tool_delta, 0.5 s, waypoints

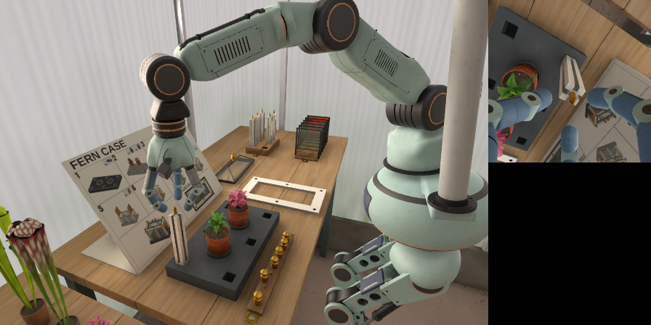R -149 315 498, -4 100 0, -92 -4 40, 40, tips 0 -28 146, 24 14 146, -24 14 146. Base. Camera 504, -1 42 91, 100 2 0

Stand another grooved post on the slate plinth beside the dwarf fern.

R394520468501500500501t500500500i500500500m500500500
